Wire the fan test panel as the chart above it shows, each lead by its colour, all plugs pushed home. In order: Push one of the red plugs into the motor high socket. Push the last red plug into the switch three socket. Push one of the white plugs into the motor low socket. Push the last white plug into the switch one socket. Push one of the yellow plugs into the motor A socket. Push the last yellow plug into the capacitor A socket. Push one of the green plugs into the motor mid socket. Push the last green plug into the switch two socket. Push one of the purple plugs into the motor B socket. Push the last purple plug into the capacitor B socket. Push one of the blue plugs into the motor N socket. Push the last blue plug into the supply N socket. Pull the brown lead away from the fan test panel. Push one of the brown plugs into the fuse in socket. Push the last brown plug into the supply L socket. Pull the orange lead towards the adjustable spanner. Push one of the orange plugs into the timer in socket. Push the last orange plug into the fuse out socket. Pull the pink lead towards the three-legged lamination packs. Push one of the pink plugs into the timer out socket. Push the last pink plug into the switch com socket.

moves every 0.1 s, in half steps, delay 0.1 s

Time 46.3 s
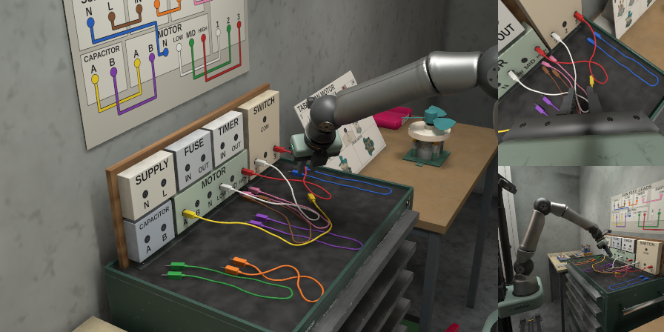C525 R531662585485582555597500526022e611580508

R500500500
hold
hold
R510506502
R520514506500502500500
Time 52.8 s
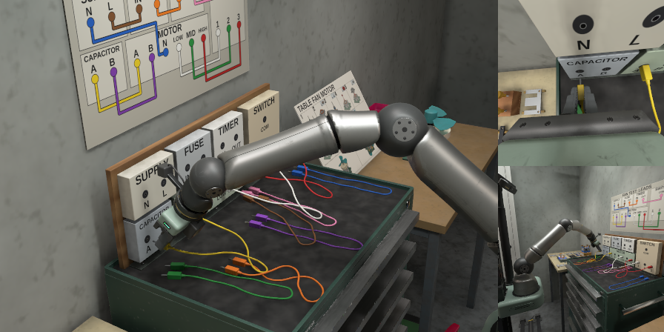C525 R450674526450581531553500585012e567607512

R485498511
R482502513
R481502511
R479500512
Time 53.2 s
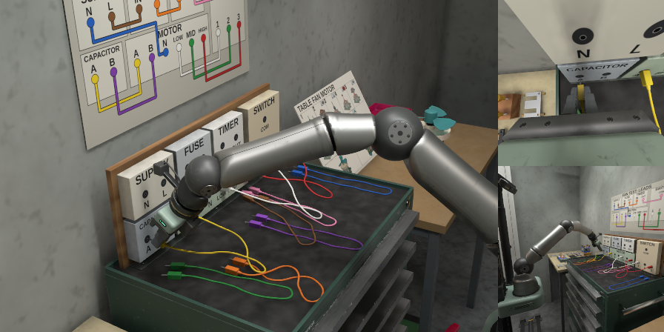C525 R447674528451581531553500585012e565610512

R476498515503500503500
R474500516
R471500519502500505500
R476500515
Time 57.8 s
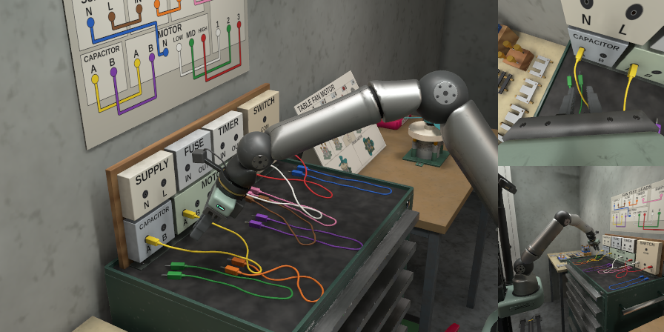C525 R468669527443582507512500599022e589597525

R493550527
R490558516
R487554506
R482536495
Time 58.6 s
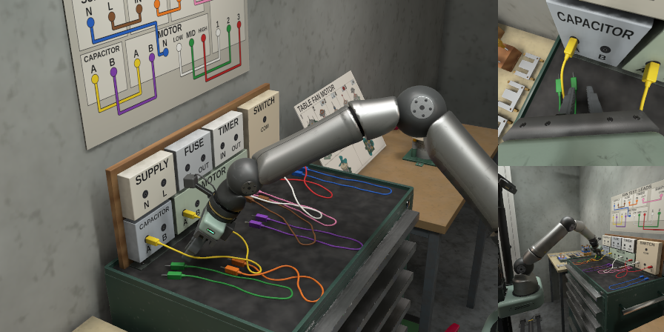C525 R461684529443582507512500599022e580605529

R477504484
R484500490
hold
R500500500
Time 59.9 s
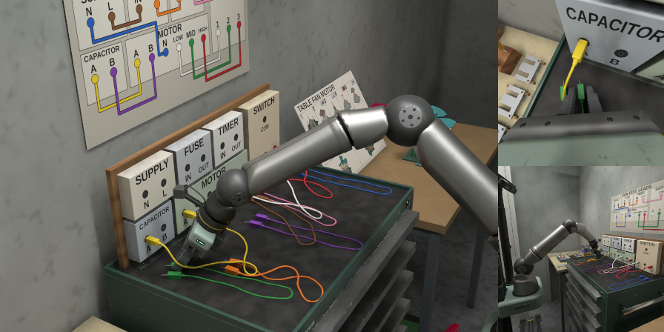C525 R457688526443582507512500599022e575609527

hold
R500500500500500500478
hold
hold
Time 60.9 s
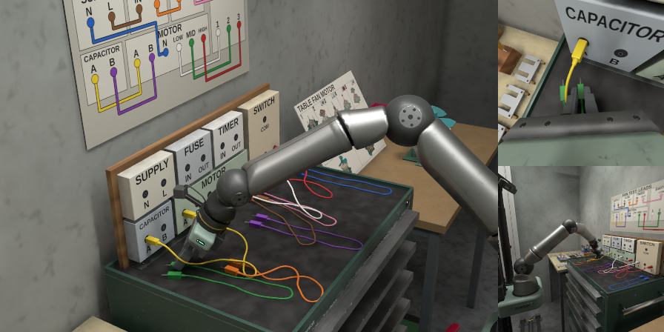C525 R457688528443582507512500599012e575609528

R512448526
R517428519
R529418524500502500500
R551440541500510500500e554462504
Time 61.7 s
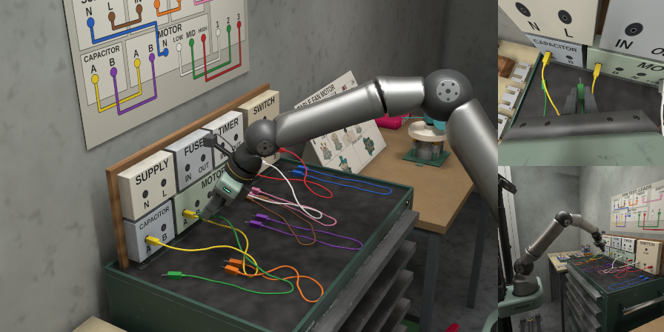C525 R474668546444582513523500597012e594597531

R533498603500520500500e519506522
R537500602500520500500e521506521
R551500598503520501500e527500516
R558498595503520501500e532496512
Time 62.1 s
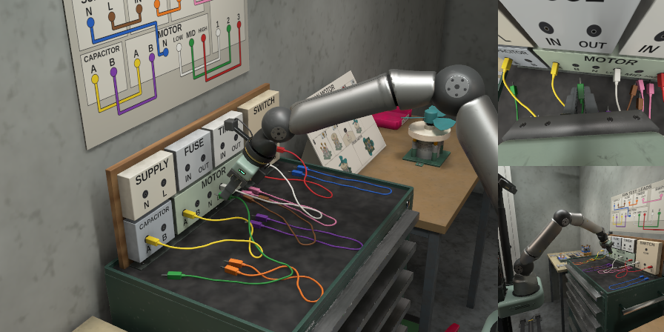C525 R483668568446582521537500593012e600597535

R558500590500520500500
R544512583500516500500
R526524572500512500500
R502530548500508500500
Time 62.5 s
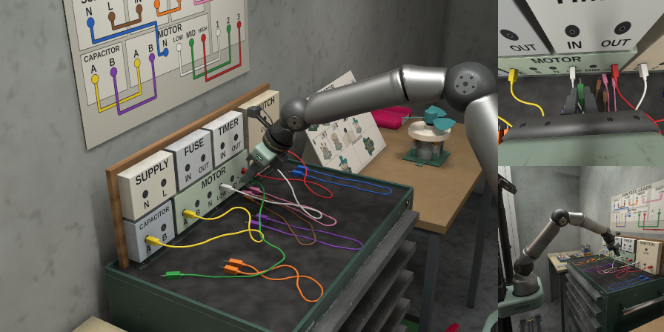C525 R496668588450581529550500587012e606597538

R486528522
R485518507
R493506503
R498498501
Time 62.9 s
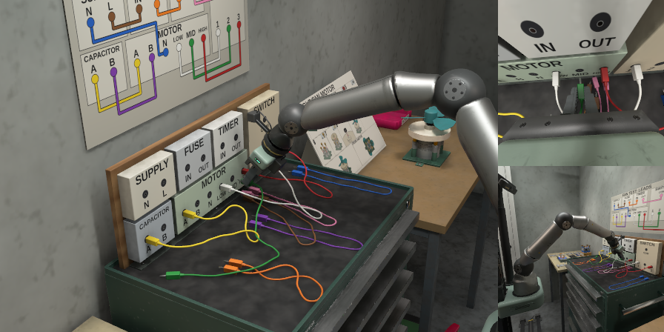C525 R494674595451581531553500585012e603601542

hold
hold
hold
R494500505
R484500509
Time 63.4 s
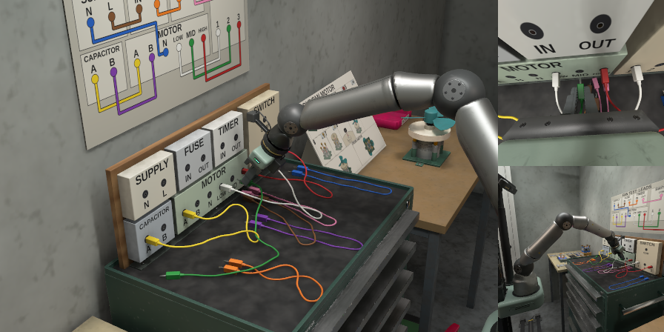C525 R494674595451581531553500585012e603601542

R481502511
R483500512
R482500513501500502500
R478500514
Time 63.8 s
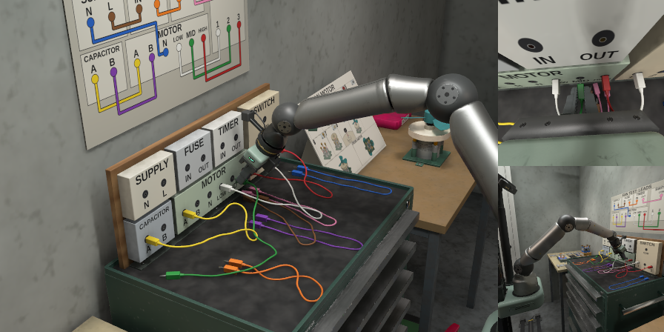C525 R491674598451581531553500585012e600604543

R476500515503500503500
R472500517504500505500
R478500514
hold
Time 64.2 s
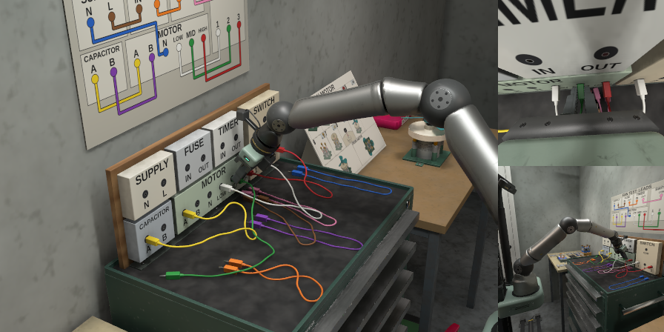C525 R488674599452582531553500585012e597607545

hold
R490500507502500505500
R499500503502500504510
R500502500
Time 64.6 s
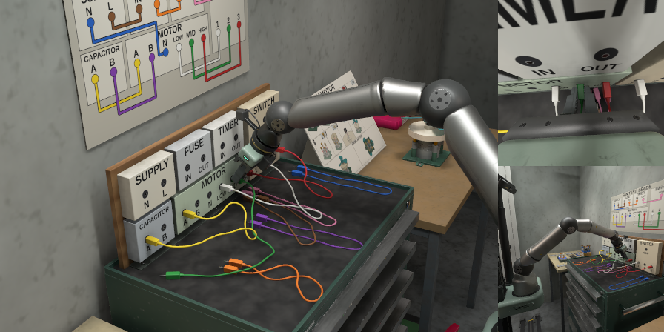C525 R488674599451582531553500585012e597607544

hold
hold
R502496499
R510478493
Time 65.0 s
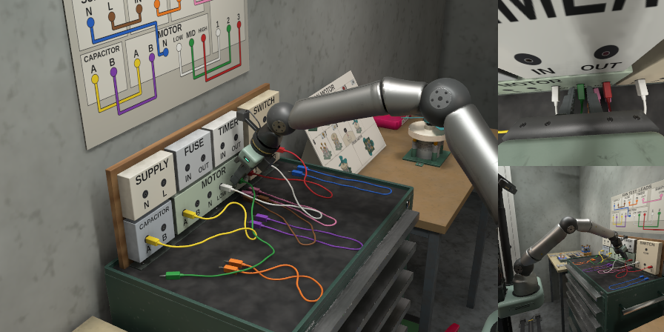C525 R488674599451581531553500585022e597606544

R512462479500498500500e522478490
R504458450500492500500
R490466424499486498500
R476478403499482498500
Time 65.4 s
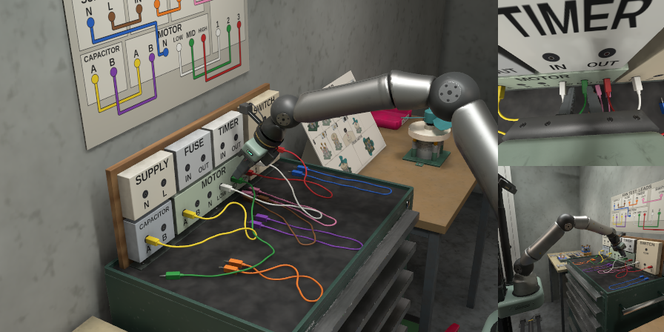C525 R490668594450581530551500586022e601602542

R467490397500480500500
R462494396500480500500
R462494396499480498500e485494482
R464494396499480498500e485496487
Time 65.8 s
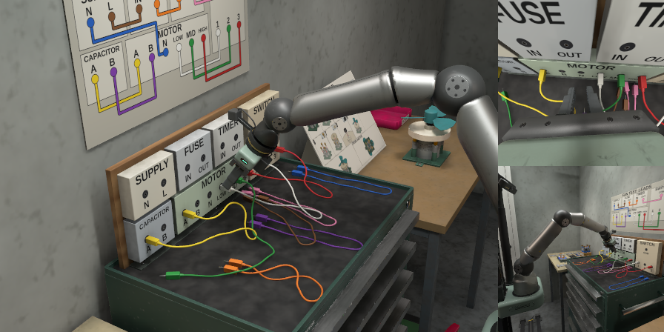C525 R483664571446581522538500593022e600597535

R464494396500478500500
R464494396500478500500
R464496396500480500500
R465494404498482501500
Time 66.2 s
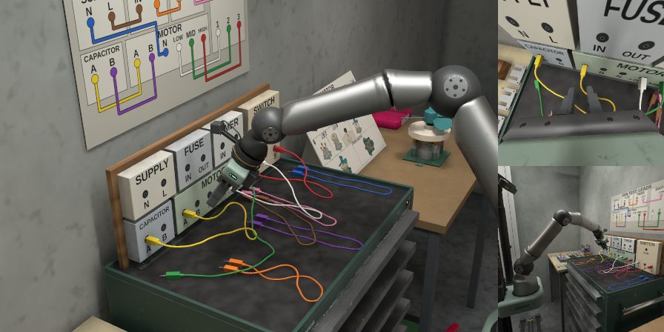C525 R475663548444582513522499597022e596596531

R469494413497482499500
R478496436499486498500
R484498455500490500500
R494498476
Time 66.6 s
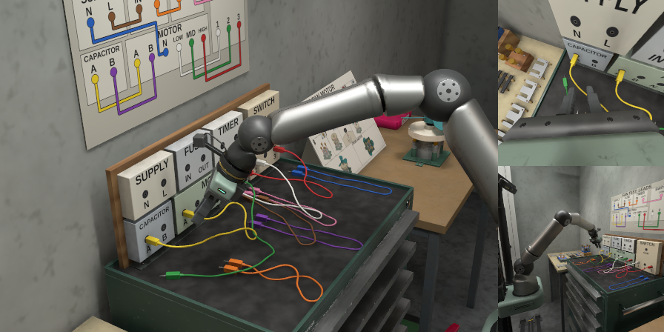C525 R468662529443582506510500600022e590597527

R499500492
R499500498
hold
hold
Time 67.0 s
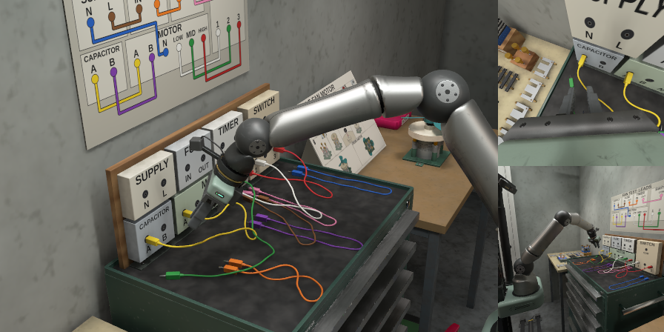C525 R467662526443582504507500600022e589597526

hold
R500506489500498500500
R499514474500494500500
R499520463500492500500e494504501
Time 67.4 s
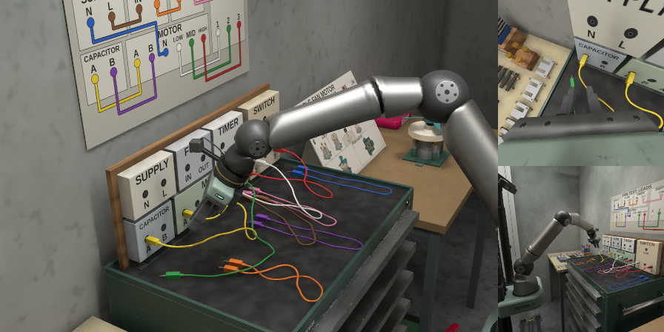C525 R467663524443582503506500600022e589597526

R500522461500492500500e493506499
R500520465500494500500e494502496
R501514473500496500500
R500508485500496500500
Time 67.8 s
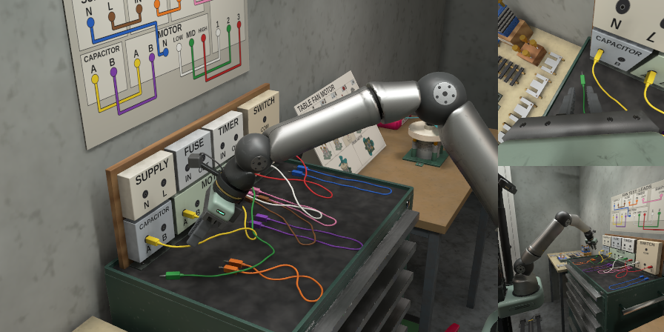C525 R467667516443582501501500600022e588597525

hold
hold
R500500500
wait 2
R498502521500500500478
R497504543
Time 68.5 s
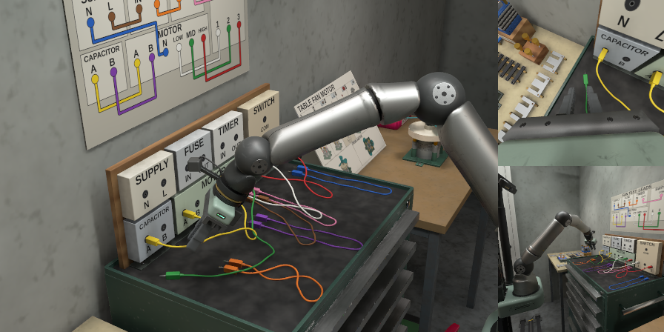C525 R467668515443582500500500600022e587597525

R495504566500498500500
R493506576
R484524562
R473540538
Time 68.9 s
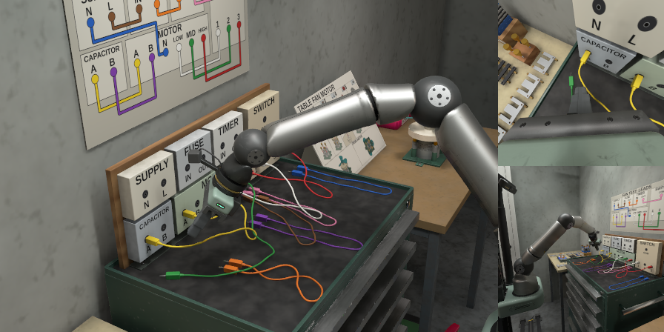C525 R466669528443582499499500600000e588602532

R466550517
R468554506500500500500
R475544494
R483530486
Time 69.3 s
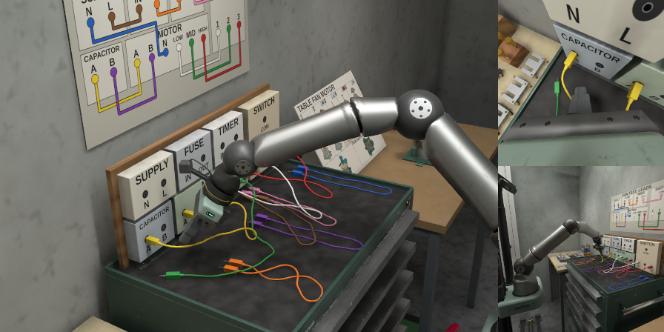C525 R459679533443582499498500600000e580610535

R489514476
R496506471
R500502467e498496490
R499502468e496496491
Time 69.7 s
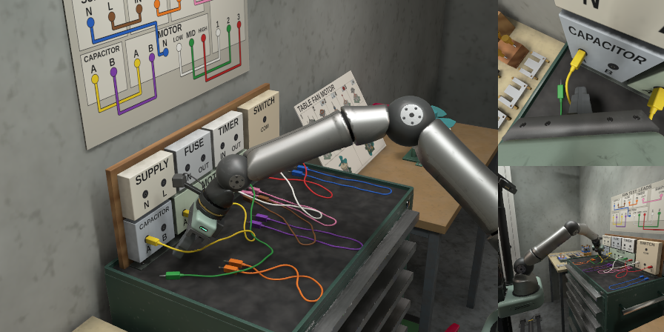C525 R456684528443582499498500600000e577611533

R499504468
R500504465
R500504467
R500502471500498500520
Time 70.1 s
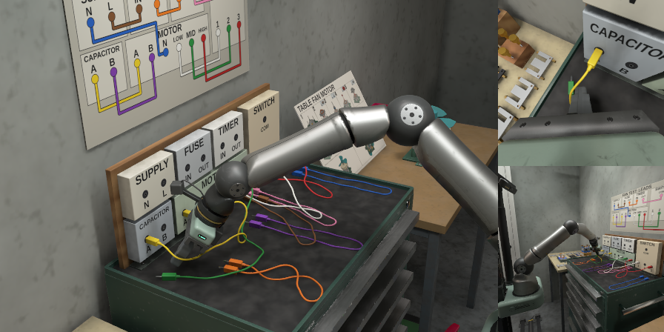C525 R456684522442582499499500600000e576610530

R503502481
R504504485499498498500
hold
hold
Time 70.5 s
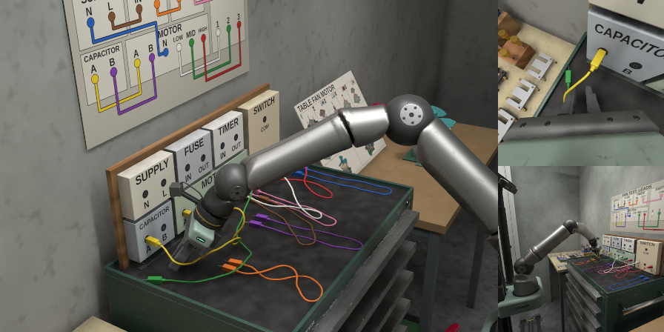C525 R455684521442582500500500600018e575609529

hold
R506502499
R509500525
R510494551
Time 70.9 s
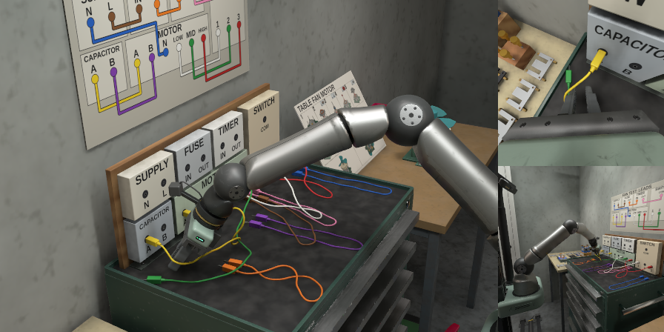C525 R455684522442582500500500600019e575610529

R512482569
R525460550
R538438516
R536436484
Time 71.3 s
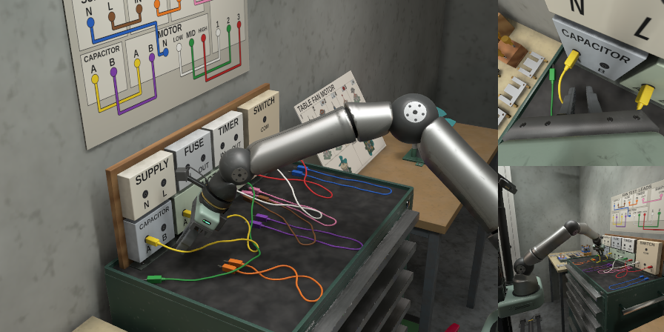C525 R459680533443582499498500600020e580610535

R532452464
R520472443e519468474
R511486432e506476469
R504496437e498482472
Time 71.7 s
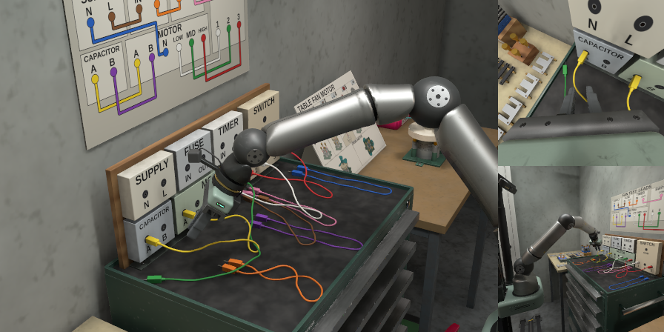C525 R466668525443582499498500600020e588601531

R504496454
R503498477
R500500491
hold
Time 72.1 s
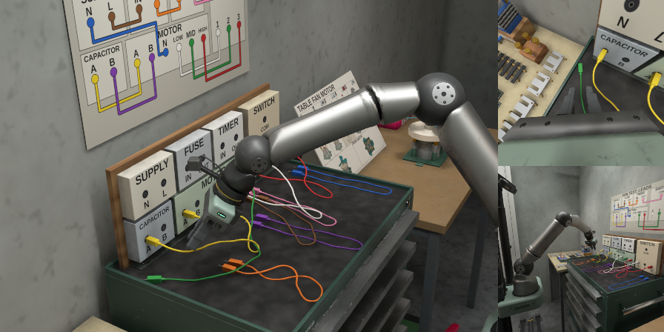C525 R467668515443582499498500600020e588598526

hold
hold
R484516498
R465534496
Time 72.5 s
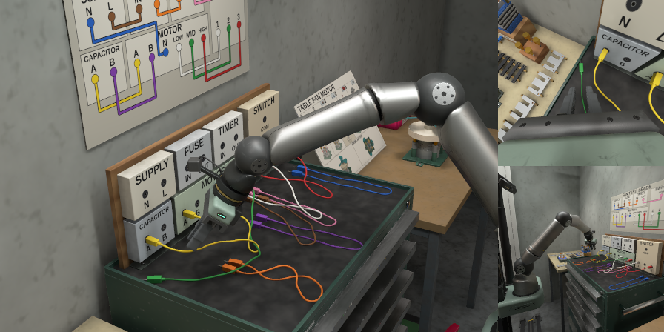C525 R466668515443582499498500600020e587598526

R453550497500502500500
R451556498
R452558500
R458554504
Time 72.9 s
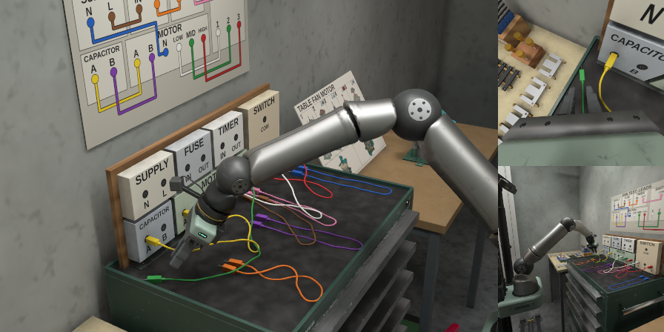C525 R456679514443582499499500600020e577605526

R469544505
R481532502
R491518500
R496506502
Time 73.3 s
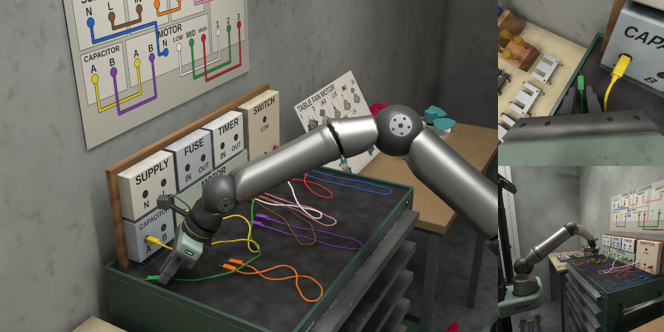C525 R450688514443582499499500600020e569613525

hold
hold
R500500500500500500480
hold
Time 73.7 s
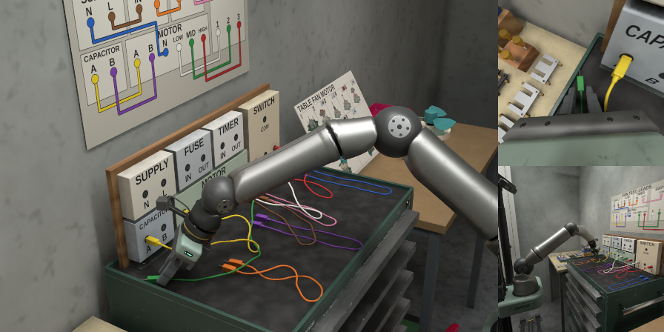C525 R450689515443582499499500600020e569614525

hold
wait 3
R515500504500506500500
R528498509500512500500
R536496512500516500500
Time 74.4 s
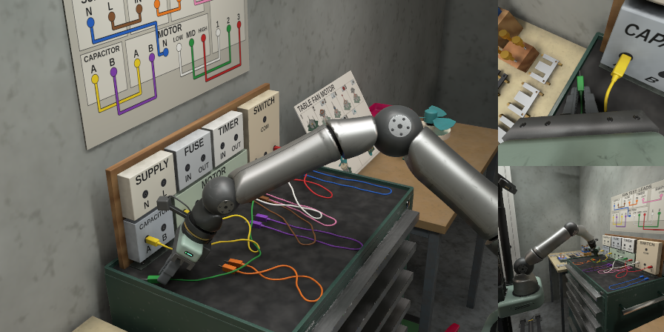C525 R451689515443582500501500600012e570612525

R538496516500518500500
R536496517500518500500
R533496520500520500500e520474486
R529498526499520498500e517480488
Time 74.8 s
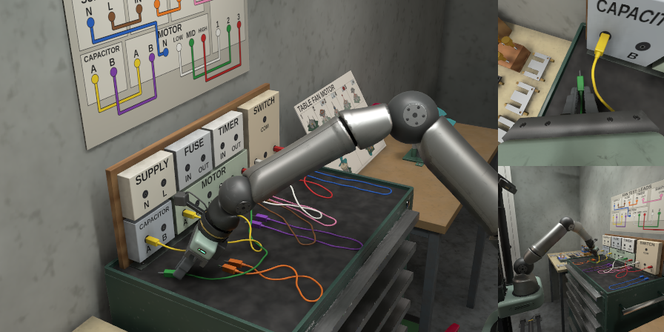C525 R459688518443582508514500599012e575604521

R527500532499518498500e513480485
R524500529500518500500e511482486
R522500530500518500500
R518500531502518499500
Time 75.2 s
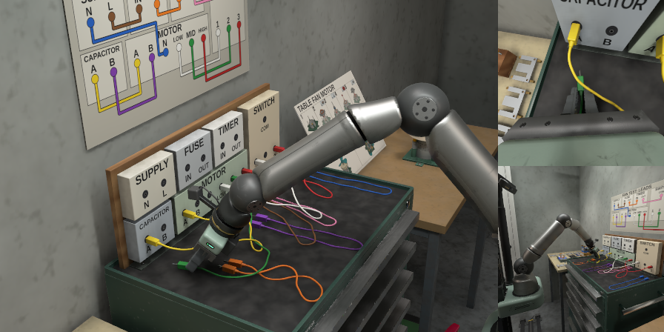C525 R465688525445582516529500596012e579599518

R512500532502518499500
R506502532500516500500
R498502534500514500500
R488504532500512500500
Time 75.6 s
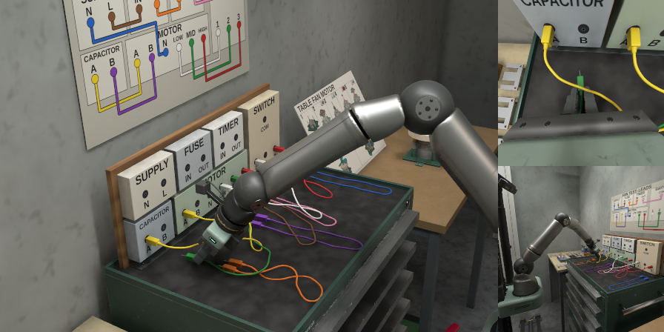C525 R468688532448582524541500591012e579598516

R485502524500508500500
R490502518500506500500
R497502508500502500510
R498500501500500500508
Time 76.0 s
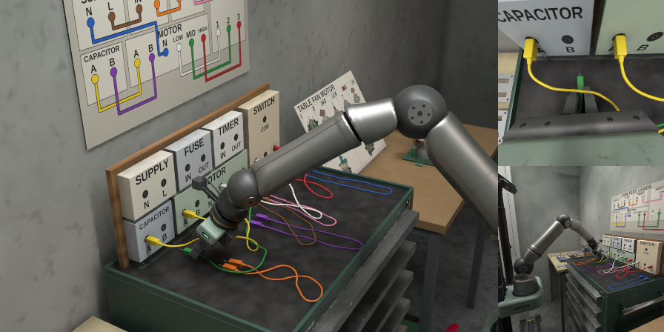C525 R466688537450582527547500588012e576601517

hold
hold
hold
hold
R511484495
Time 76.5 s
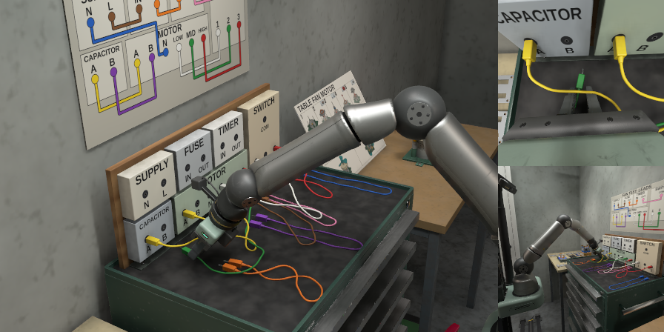C525 R465688538450582527547500588020e576601517

R520466491501500502503
R526450490
R529444491
R526438499
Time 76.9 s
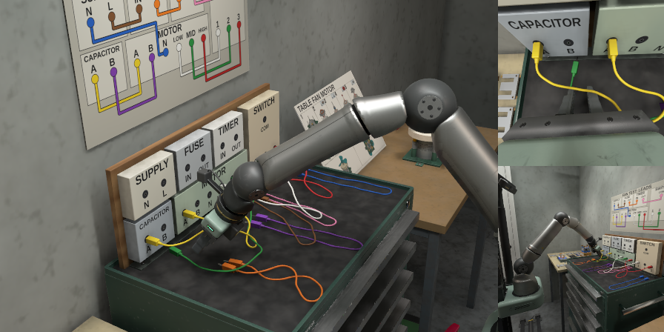C525 R469682536449582527548500588023e581596515

R520436511
R512448512
R507464510
R503480507
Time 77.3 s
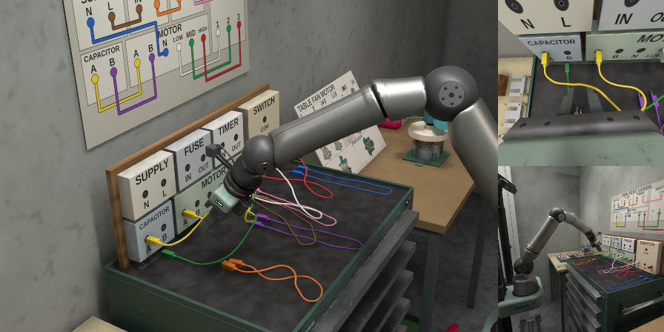C525 R474669537449582527547500588023e589591514

hold
hold
hold
hold
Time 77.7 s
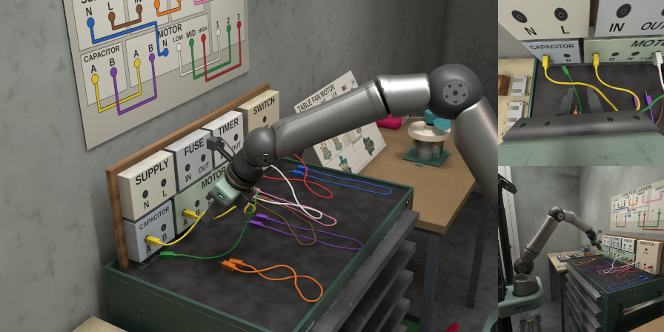C525 R474666538449582527547500588023e590590514

hold
R501498497498500495497
R501496493494498487500
R502494490491498480500e484520523
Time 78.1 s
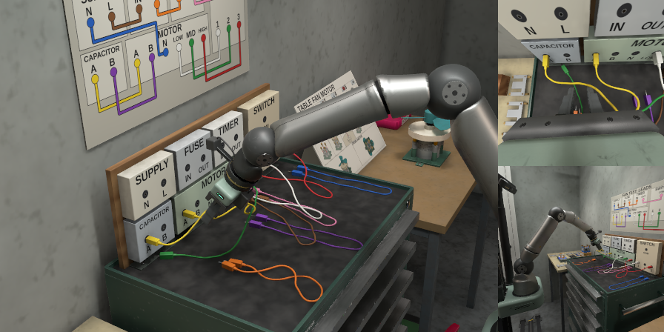C525 R474666538450583527547500588023e590590514

R505492487487498475500
R506490484485498472500
R504490480485498472500
R505492482487498475500
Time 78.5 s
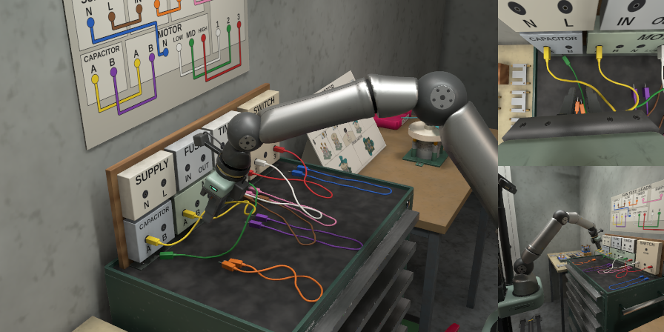C525 R475664535466592518546500589020e584596519

R505494487490498478500
R504494489493498484500
R501496493495498489500
R501498497498500495500
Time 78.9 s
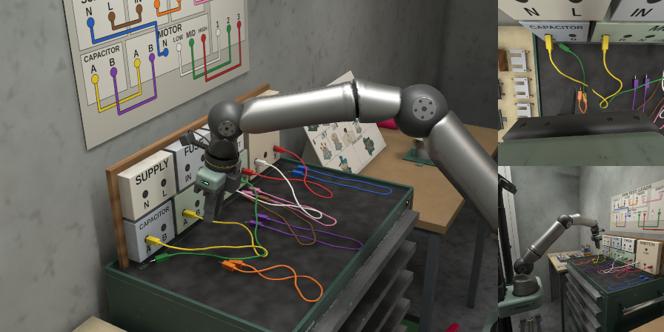C525 R476662532482598509544500590020e577602520

hold
hold
hold
R496502502500494504500
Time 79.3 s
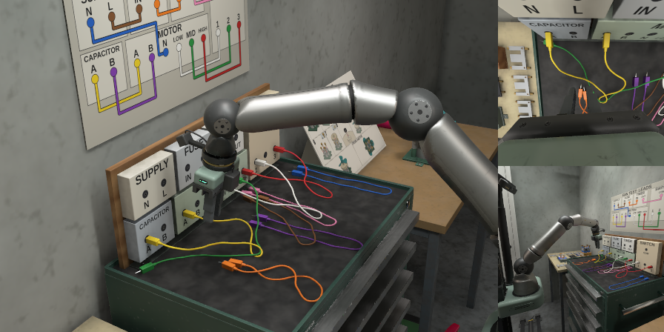C525 R476662531484598508544500590020e576603520

R494506505501488508500
R491510509503486512500
R488512508504482514500
R486512508503480516500
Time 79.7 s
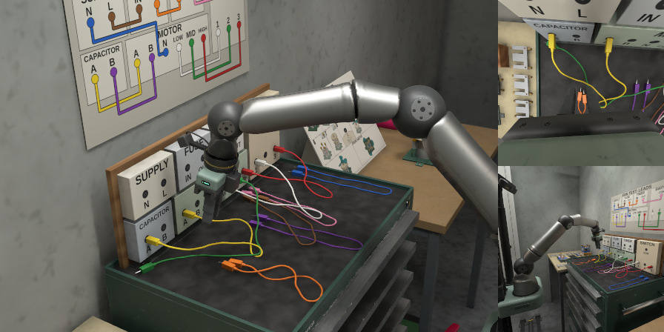C525 R475664532478597508538501593020e578602521

R486512508503482516500
R488510508503482516500
R487510506503480516500
R488512508502482514500
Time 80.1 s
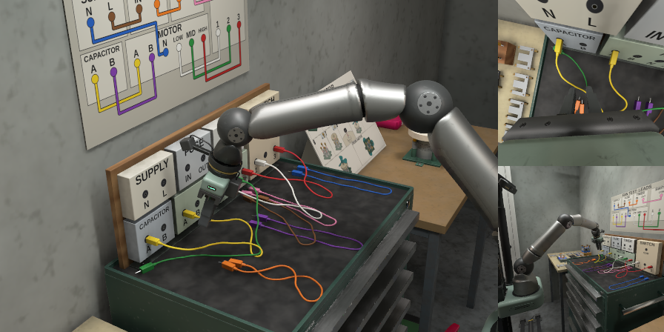C525 R472666534465594506523502597020e582601524

R488514508504482514500
R487512506505482515500
R487512506503482516500
R485520505501484513500e507518530
